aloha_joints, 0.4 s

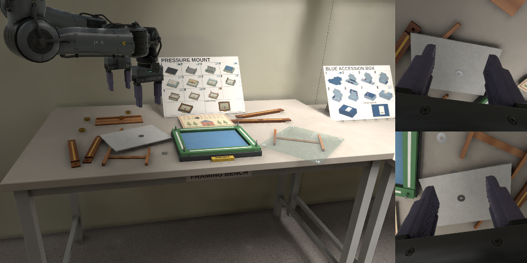R joints -8 4 -34 101 -28 -93 -51, 291 -21 189, 0 0 -100, -92 -40 0, 60. L joints -40 8 -6 123 -14 -82 -42, 190 213 190, 0 0 -100, 92 40 0, 61. Torso joints 731. Base. Camera 235 -1044 485, 21 91 -37, 98 -21 3
[-0.704, 0.142, -0.111, 2.153, -0.247, -1.430, -0.736, 0.65, -0.134, 0.063, -0.594, 1.757, -0.491, -1.616, -0.894, 0.63, 0.731, 0.000, 0.000, 0.000]

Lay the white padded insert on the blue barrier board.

[-0.708, 0.136, -0.107, 2.166, -0.247, -1.441, -0.743, 0.65, -0.139, 0.058, -0.589, 1.769, -0.492, -1.628, -0.900, 0.63, 0.716, 0.000, 0.000, 0.000]
